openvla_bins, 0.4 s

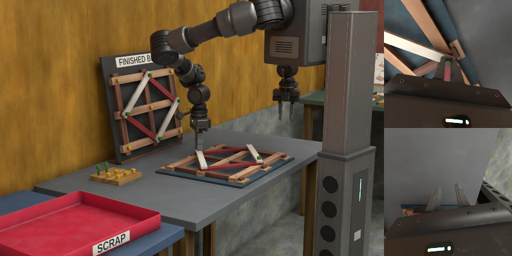R 401 -45 2588, 0 98 21, 95 7 -31, 33. L 26 75 2384, 0 98 21, -24 -20 95, 14. Base. Camera 1432, 0 -98 -21

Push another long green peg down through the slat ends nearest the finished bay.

128 128 128 128 128 128 77 128 127 128 128 128 128 57 128 128 128
